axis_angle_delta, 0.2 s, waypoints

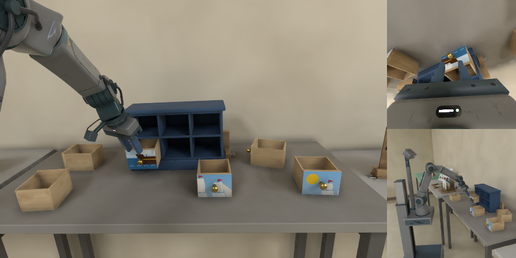R 600 76 131, 46 -2 -89, 15 99 5, 32. Base. Camera -3 -377 416, 88 36 -30, 36 -93 -5

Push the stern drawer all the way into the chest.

position: 0.3 -0.4 -2.3; rotation: -0.07 -0.25 0.96 17.1
base: 0.0 0.0 0.0
